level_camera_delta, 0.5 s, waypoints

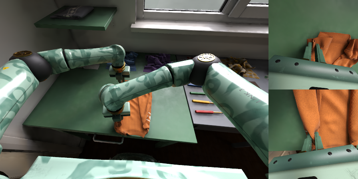R -75 477 161, -1 100 0, 100 1 8, 12. L -79 469 383, 2 100 1, 100 -2 -6, 12. Base. Head 3 55. Camera 1262, 0 82 57, 100 0 0

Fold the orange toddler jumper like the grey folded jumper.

R504500500500500500494 L503500500500500500488 B500500500
